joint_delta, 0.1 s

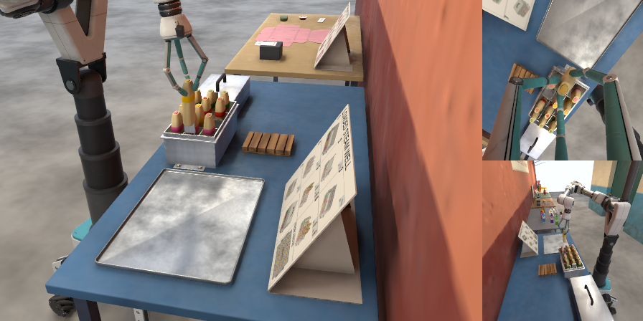R joints 112 34 -109 115 -86 72 64, 444 -41 269, 18 4 -98, -95 -25 -18, 31, tips 0 -11 195, 25 8 199, -27 9 199. Torso joints 435. Base. Camera 1107 -1009 689, -41 77 -49, 89 46 -1

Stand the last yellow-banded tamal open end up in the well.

R502398533444525515545485t500500500i481496495m519496495 B500500500
